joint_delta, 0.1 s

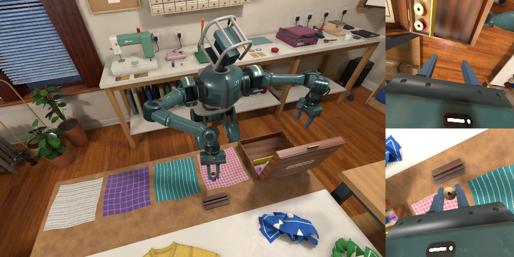R joints 110 44 -110 101 -101 72 70, 553 -217 119, 42 -8 -90, -18 -98 0, 27. L joints 99 62 -75 105 101 -111 -46, 419 313 201, -1 0 -100, -100 0 1, 59. Torso joints 244. Base. Camera 979 -374 864, -71 13 -69, 24 97 -6

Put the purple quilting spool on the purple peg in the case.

R493443519502507514535495 B500500500
